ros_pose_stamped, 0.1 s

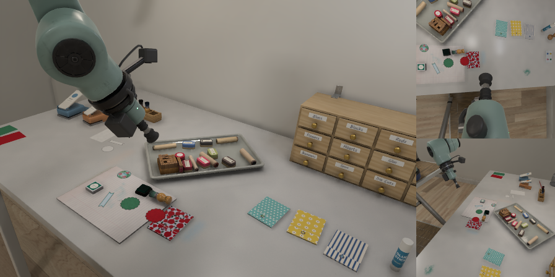R 660 -105 268, 53 -15 -83, 18 -94 29, 40. Camera 334 -448 521, 72 50 -48, 59 -81 4
pose: {position: {x: 0.6598, y: -0.1054, z: 0.2679}, orientation: {x: 0.949, y: 0.128, z: 0.263, w: 0.117}}
gripper: {position: 0.0400}

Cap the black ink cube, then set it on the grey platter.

pose: {position: {x: 0.6666, y: -0.0587, z: 0.2479}, orientation: {x: 0.941, y: 0.188, z: 0.267, w: 0.092}}
